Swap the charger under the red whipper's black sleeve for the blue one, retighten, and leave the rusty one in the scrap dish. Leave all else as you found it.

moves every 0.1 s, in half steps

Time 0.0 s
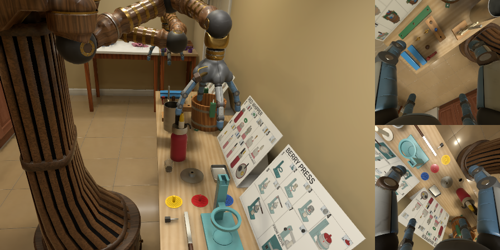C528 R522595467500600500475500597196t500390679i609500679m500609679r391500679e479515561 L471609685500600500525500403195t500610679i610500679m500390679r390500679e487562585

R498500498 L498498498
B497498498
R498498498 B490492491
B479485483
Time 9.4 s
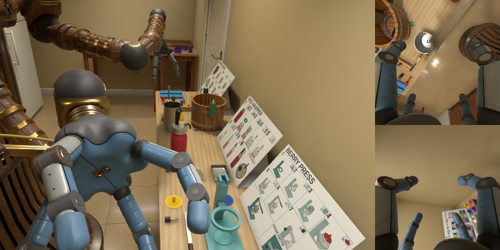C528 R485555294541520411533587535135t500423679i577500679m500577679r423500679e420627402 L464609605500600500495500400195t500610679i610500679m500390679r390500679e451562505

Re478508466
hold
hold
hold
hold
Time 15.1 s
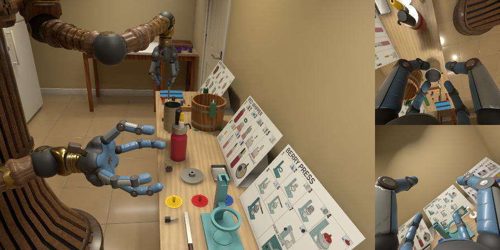C528 R481596390598484491514598487135t500423679i577500679m500577679r423500679e328605334 L477609573500600501420500440060t500540679i540500679m500460679r460500679e435550480

R495538597479474506500e566416450 L509500473500524500500
R495538595479474506500e555456476 L509500473498524501500
R493538595479474506500e545482489 L509500473497524499500
R493538595481474506500e551486493 L509498473499522498500
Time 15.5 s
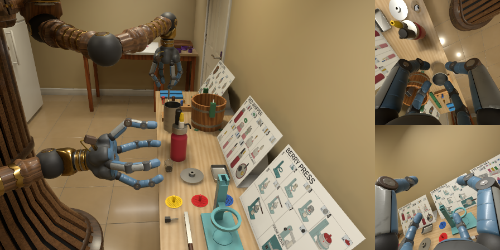C528 R480605411599489512514596474135t500423679i577500679m500577679r423500679e340594328 L479609566500600500410500456060t500540679i540500679m500460679r460500679e432550476

R492540594481474506500e554488496 L509498473500522500500
R494542593481476506500e556496499 L509500473500524500500
R494542593481476506500e556504506 L510500472500524500500
R494540593481478506500 L510500472500524500500
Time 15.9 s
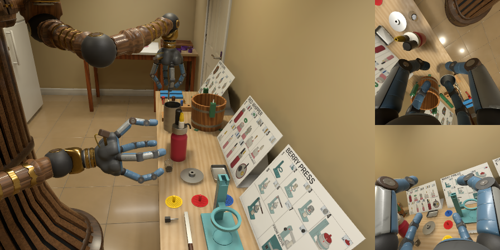C528 R479615432595496531516592463135t500423679i577500679m500577679r423500679e352594328 L482609560500600501404500474060t500540679i540500679m500460679r460500679e429550472

R492542594481478506500 L509500473500524500500
R492542594481478506500 L509500473497524499500
R493542591481478506500e587486513 L509498473497524499500
R493542591483478505500e591486518 L509498473500524500500
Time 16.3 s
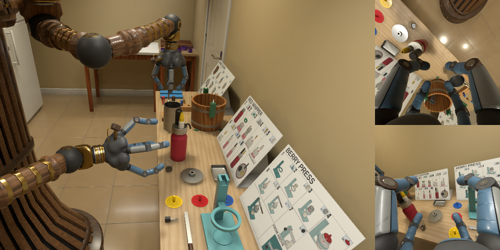C528 R478624451590503544519587454135t500423679i577500679m500577679r423500679e369593331 L484609554500600500400500490060t500540679i540500679m500460679r460500679e426550469

R493544591483480505500e596488524 L509500473500524500500
R493544591481480506500 L509500473500522500500
R494544593481480506500 L509500473500522500500
R494544593483480505500 L510500472499524498500
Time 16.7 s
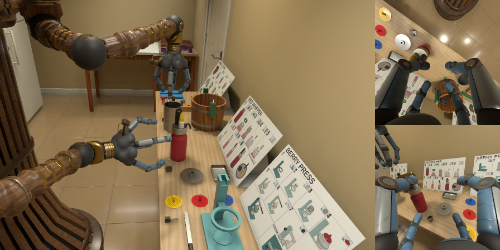C528 R477636474581514557525580445135t500423679i577500679m500577679r423500679e390592338 L487609546500600501401500511060t500540679i540500679m500460679r460500679e422551466

R496546592483482505500e596492552 L510500470499524498500
R496546592482482503500e597490560 L509500473498524501500
R497546590482482503500e595486565 L507502474498524501500
R497546590483484505500e590488570 L509502473500524500500
